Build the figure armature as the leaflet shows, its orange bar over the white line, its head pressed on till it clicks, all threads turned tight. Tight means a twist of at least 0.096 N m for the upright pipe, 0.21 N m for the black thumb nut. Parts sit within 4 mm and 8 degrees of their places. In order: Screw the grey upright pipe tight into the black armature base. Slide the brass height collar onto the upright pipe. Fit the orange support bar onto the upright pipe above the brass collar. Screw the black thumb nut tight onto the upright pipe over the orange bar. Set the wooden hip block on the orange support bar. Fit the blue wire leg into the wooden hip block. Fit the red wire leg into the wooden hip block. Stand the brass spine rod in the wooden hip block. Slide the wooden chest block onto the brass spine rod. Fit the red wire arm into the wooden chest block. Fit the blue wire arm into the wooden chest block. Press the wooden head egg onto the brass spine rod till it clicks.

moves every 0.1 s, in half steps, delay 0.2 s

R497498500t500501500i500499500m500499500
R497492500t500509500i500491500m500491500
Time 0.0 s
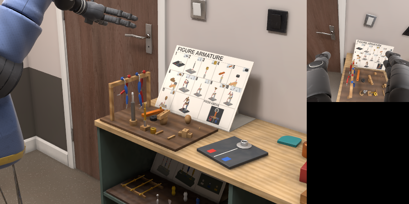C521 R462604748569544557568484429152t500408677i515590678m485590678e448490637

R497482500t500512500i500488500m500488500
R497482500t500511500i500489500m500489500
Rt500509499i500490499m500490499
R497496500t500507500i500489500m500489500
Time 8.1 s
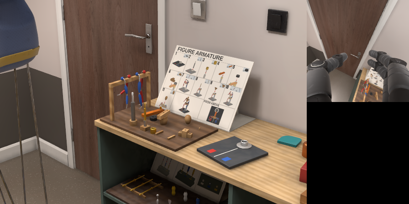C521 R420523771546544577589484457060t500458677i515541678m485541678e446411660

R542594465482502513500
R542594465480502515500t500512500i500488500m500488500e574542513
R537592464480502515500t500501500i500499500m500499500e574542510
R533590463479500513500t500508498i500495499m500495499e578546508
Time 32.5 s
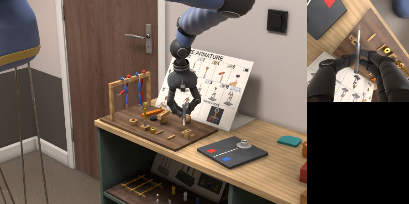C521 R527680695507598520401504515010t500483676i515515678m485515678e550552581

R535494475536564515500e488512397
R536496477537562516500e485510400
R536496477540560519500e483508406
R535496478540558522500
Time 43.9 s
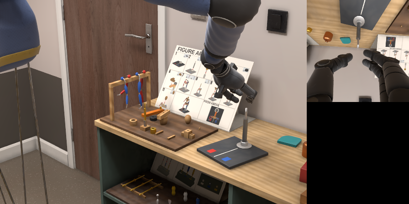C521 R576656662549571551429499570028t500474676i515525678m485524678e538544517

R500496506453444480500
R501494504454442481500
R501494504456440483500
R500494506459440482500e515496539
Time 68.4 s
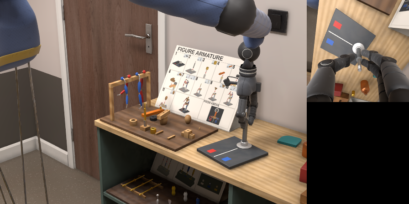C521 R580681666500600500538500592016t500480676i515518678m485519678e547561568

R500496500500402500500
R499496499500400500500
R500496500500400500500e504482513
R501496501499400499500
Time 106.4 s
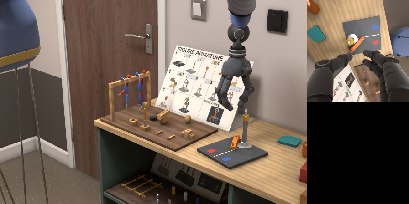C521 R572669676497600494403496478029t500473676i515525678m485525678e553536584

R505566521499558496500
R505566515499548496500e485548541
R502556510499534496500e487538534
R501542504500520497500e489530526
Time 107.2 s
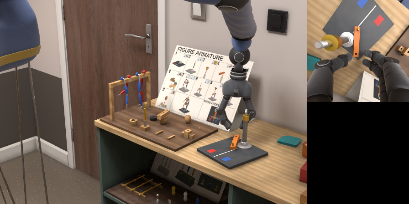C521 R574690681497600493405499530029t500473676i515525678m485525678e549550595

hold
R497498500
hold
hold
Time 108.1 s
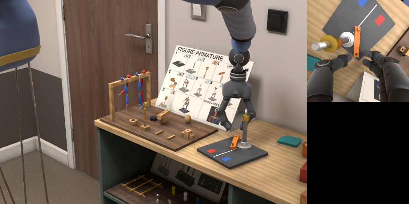C521 R574691681499600493405501530029t500473676i515525678m485525678e549551596

R500542494
R501532496
R497520497
R496510499
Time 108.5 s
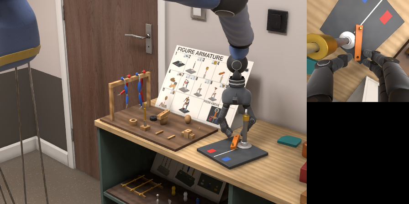C521 R575698680501600491405504530029t500473676i515525678m485525678e547555598

hold
hold
R499500499m500502501
R499498499m500503502
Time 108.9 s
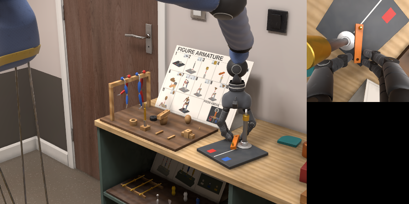C521 R575700680501600492405504530028t500473676i515525678m485523677e547556599

hold
R499498499m500503502
hold
Rm500503502
Rt500504500i500496500m500498501
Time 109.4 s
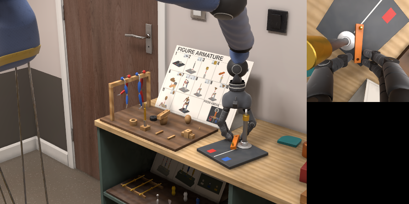C521 R575700680501600492405503530029t500473676i515525678m485524678e547556598

Ri500495500m500496500
Rt500504500i500495500m500495500
Rt500504500i500495500m500495500
Rt500504500i500495500m500495500
R499498499t500504500i500495500m500496500
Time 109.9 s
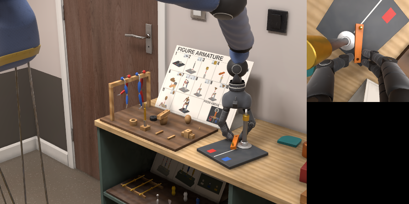C521 R575700680501600492405503530021t500477676i515520678m485521678e547556598

Rt500501500i500499499m500501500
Rt500504498i500496498m500498499
Rt500508497i500493497m500495498
Rt500510496i500491497m500492498
Ri500491497
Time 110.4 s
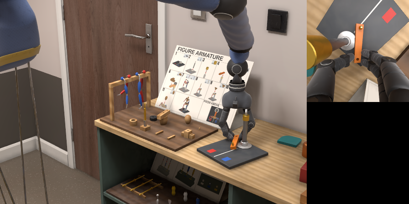C521 R575700680501600492405504530017t500479677i515519678m485519678e547556599

hold
hold
R497490500
R496482499
R493474502
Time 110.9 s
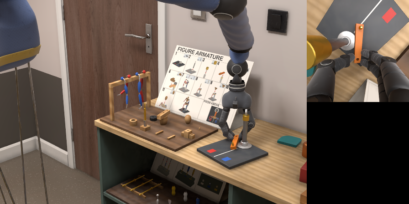C521 R575700680501600492405504530015t500480676i515518678m485518677e547556599

R490470502
R486468503t500505499i500496499m500495499
R487468502
R487476502t500504499i500497500m500496499
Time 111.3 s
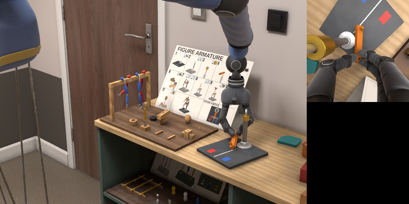C521 R574695680502600492405504530001t500488673i515510675m485514677e548553597

R493484502t500503499i500497500m500497499
R493490502t500497504i500501503m500500502
Rt500497504i500501503
Rt500498503i500500502m500500502
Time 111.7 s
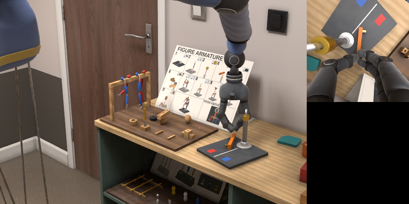C521 R573692681502600492405504530000t500491673i515507675m485510676e548552596

Rt500503501i500498501m500497501
R497498500t500494500i500507500m500505500
R499508499504504504500t500488500i500514500m500512500
R500518497506506508500
R500524494
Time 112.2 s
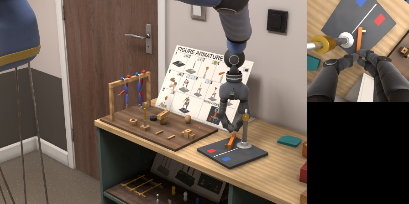C521 R573692681501600492405504530001t500487677i515510678m485511678e548552596

R499526499503502503500i500503500
R496524499
R497518500
R497508500
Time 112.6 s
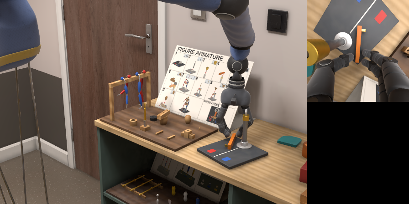C521 R573698680497600494405499533022t500477676i515521678m485521678e548555595

R497504497
R497500497
hold
hold
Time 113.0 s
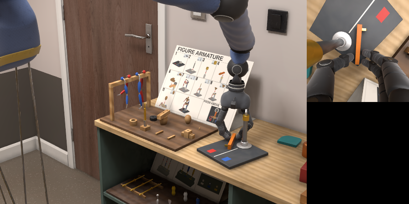C521 R573700680497600495405499533022t500477676i515521678m485522678e547557596

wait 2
Rt500505500i500495500m500495500
hold
Ri500495500
Rt500505500i500495500m500495500
Rt500505500i500495500m500495500
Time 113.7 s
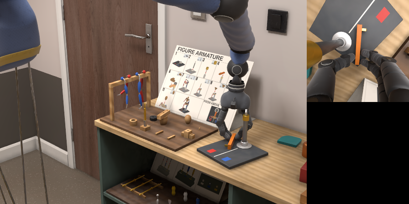C521 R573700680497600495405499533014t500481676i515518678m485518678e547557596

Rt500505500i500495500m500495500
Rt500501499i500498499m500499499
Rt500504498i500497498m500497499
Rt500507496i500495497m500495497
Rt500508497i500494498
Rt500508497i500494498
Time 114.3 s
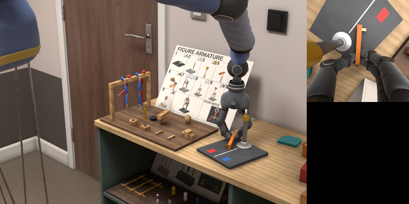C521 R573700680497600495405499533009t500483677i515515678m485515678e547557596

Rm500495498
R497496500
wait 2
R497496509
R496494516
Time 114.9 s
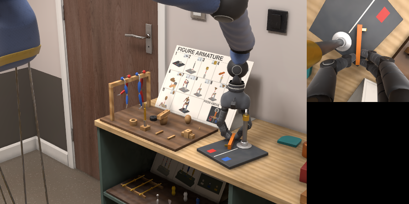C521 R573701680497600495405499533008t500484676i515514678m485515678e547557596

R495494523
R495496526
R495496526
R495496523
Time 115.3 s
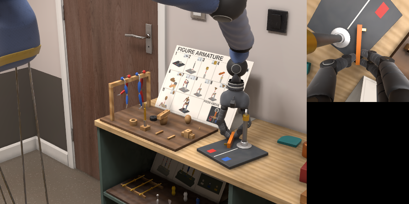C521 R573700684497600495406499533008t500484676i515514678m485515678e546558598

R496496516
R496498510
hold
hold
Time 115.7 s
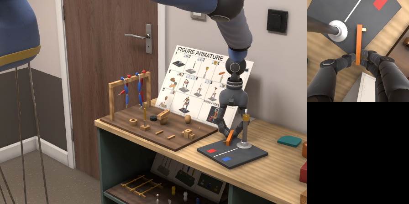C521 R572701688497600495406499533008t500484676i515514678m485515678e545558603

R497496500
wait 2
Rt500504499i500497499m500497499
Rt500499500i500499500m500499500
Rt500499500i500502500m500502500
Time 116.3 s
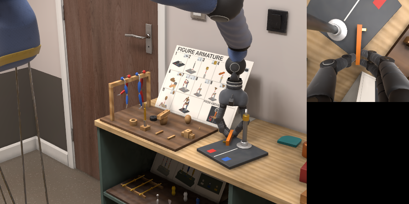C521 R572701689497600495405499533008t500484676i515514678m485515678e545559604

Rt500497500i500503500m500503500
Rt500497500i500504500m500504500
Rt500497500i500504500
hold
Ri500502500
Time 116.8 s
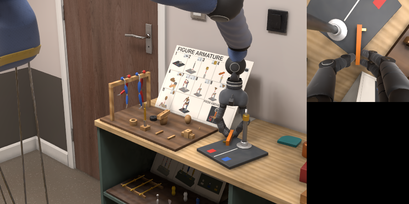C521 R572701689497600495405499533015t500481677i515518678m485518678e545559604

Rt500499500
hold
Rt500499500m500501500
hold
R496496496
R496496490503500500500
R493496485
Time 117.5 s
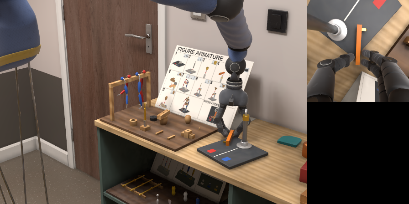C521 R572701689497600495405499533019t500479677i515520678m485520678e545559604

R491496478504498499500
R490496476504498499500
R492498476504500499500
R491498483504500499500
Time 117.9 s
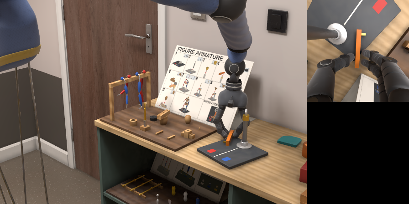C521 R571701685498600497405499532019t500479677i515520678m485520678e546558599

R493498487
R494498494t500499500
hold
R499498499
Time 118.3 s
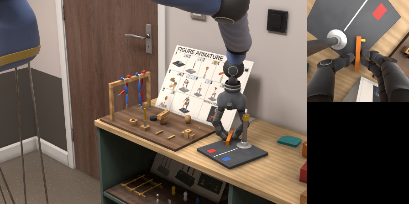C521 R570701682499600499405499532019t500479676i515520678m485520678e547558592

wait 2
Rt500498501
hold
Ri500501500
hold
Rt500504500i500495500m500495500
hold
Rt500505500
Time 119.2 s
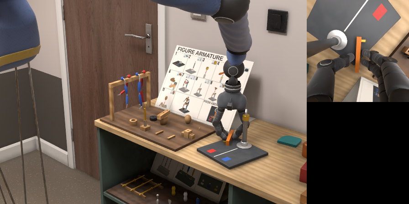C521 R570701682498600499405499532019t500479676i515521678m485520678e547558592

Rt500505500i500494500m500495500
Rt500505500i500494500m500495500
Rt500501500i500499500m500499500
Rt500505498i500496498m500497498
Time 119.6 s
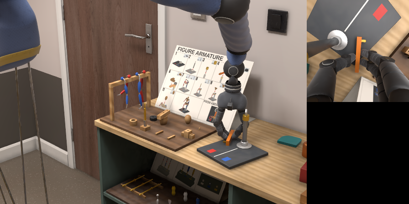C521 R570701682499600499405499532010t500483677i515515679m485515678e547558592

Rt500510495i500493496m500493496
Rt500514494i500490495m500490496
hold
Ri500490496
Rm500490496
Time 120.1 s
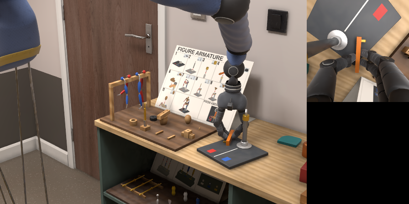C521 R570701682499600499405499532007t500485676i515514678m485514678e547558592

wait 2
R494484500
R493472502
R493462502
R490460502e504482496
R489468503e503484500
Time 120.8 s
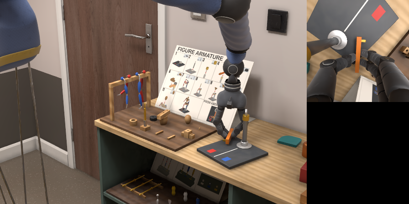C521 R570699682499600499405499532007t500485676i515514678m485514678e548557591

R490478502
R494488500500498500500
R497492500
R497494500500500500500
